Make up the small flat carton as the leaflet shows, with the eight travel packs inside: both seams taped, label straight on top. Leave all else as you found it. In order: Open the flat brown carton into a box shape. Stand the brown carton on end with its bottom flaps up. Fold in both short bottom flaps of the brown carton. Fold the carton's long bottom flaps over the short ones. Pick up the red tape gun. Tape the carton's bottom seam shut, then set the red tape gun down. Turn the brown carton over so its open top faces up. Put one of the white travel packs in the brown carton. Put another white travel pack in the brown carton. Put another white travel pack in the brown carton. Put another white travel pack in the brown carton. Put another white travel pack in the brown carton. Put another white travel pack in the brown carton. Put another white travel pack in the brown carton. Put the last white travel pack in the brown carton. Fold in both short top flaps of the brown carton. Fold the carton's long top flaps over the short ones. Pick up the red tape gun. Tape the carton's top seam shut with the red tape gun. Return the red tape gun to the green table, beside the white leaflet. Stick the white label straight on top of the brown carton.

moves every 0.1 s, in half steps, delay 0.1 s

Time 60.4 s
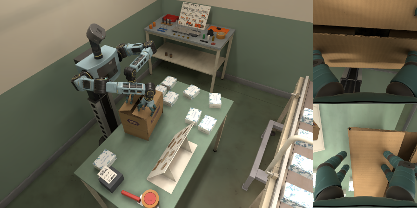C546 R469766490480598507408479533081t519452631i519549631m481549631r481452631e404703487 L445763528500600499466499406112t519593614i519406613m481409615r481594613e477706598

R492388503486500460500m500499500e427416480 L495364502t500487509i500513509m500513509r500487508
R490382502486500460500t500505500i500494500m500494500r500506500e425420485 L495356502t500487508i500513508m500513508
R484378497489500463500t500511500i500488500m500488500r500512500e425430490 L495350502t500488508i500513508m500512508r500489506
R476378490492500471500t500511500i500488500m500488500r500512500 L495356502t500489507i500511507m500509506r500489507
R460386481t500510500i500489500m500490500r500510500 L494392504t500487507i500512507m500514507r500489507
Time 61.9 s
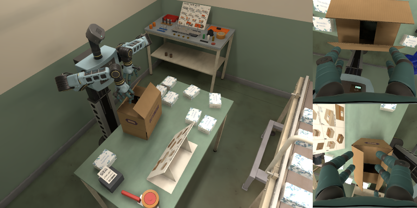C546 R441726478512599496407513534050t519467631i519532631m481533631r481467631e359682473 L444726527500600500467500406109t519563631i519438632m481437632r481563631e469690598

hold
hold
hold
hold
R498498504 L498500504
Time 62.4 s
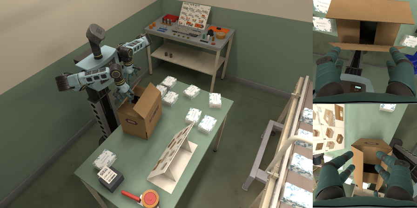C546 R441726478511599496407512534050t519467631i519532631m481533631r481467631e359682473 L444726527500600500467500406109t519563631i519437632m481437631r481563631e469690598

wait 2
B499498502
B497491508
L496498503 B495482518
B492473527
B489464535
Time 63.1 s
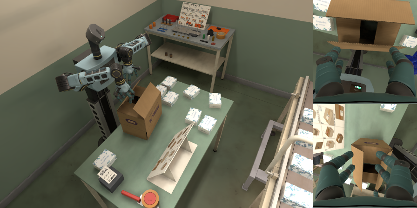C546 R442726479511599496406512531050t519467631i519532631m481533631r481467631e359682470 L444726528499600500469499405109t519563631i519437632m481437631r481563631e465690598

B487456542
B486450549
B485445553
B484442556
B484441558
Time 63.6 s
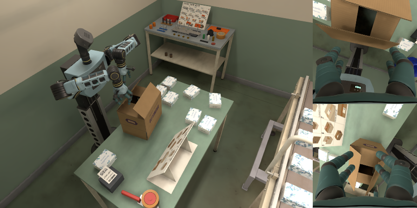C546 R439726474512599498402512516050t519467631i519532631m481533631r481467631e360682453 L433726523500600500485500401109t519563631i519437632m481437631r481563631e444690596

B484441558
B484442556
B485445553
B486450549
B487456543
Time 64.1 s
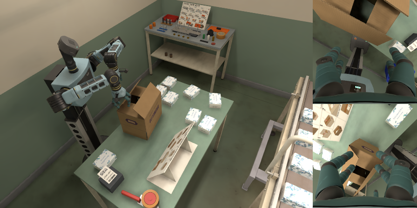C546 R437726468512599501401512495050t519467631i519532631m481533631r481467631e365682431 L421726514500600500506500400109t519563631i519437632m481437631r481563631e416690589

B489464536
B492472527
B494481518
B497491509
B499496507
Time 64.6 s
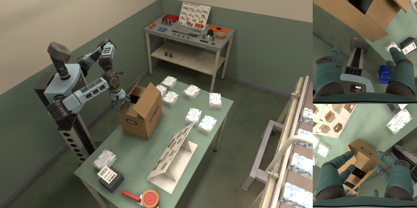C546 R438726464512599502402512482050t519467631i519532631m481533631r481467631e370682419 L415726508500600500519500402109t519563631i519437632m481437631r481563631e401690582

B498495516
B496490531
B494484544
B493479556
B492476565
